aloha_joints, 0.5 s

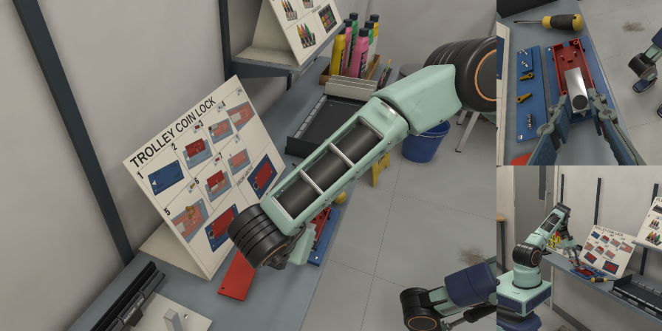R joints 0 58 27 73 129 -92 151, 548 -7 50, -25 -62 -74, -93 37 0, 27. Torso joints 306. Camera 585 472 615, 11 -78 -61, -99 -12 -3
[-0.005, 1.005, 0.477, 1.271, 2.252, -1.608, 2.629, 0.19, 0.306]

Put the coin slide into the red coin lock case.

[-0.008, 1.019, 0.472, 1.270, 2.249, -1.597, 2.639, 0.00, 0.306]
